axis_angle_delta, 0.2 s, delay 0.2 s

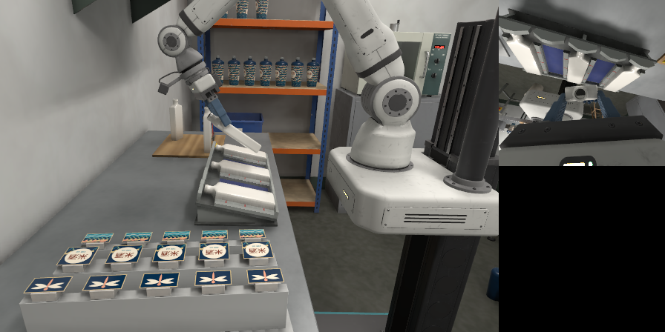R 469 -49 190, -50 -4 -86, 31 -94 -14, 58. Base. Camera 405 809 383, -1 -94 -35, -100 0 2

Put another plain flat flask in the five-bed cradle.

position: -2.7 7.8 -3.5; rotation: -0.41 0.77 -0.50 21.5; gripper: 4.8
base: 0.0 0.0 0.0
